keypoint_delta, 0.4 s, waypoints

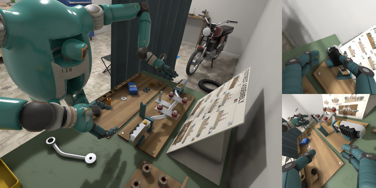R -77 402 403, 63 53 57, 33 47 -82, 68, tips 0 -43 145, 12 42 146, -12 41 146. L 238 424 817, 85 40 -36, 2 -69 -73, 52, tips 0 35 146, 12 -33 147, -12 -34 147. Base. Camera 1346, 5 57 82, 100 -9 0

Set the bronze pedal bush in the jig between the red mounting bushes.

R499458491426589475393577449t500500500i500500500m500501500 L480477472519525546450551493t500500500i500500500m500500500 B500500500
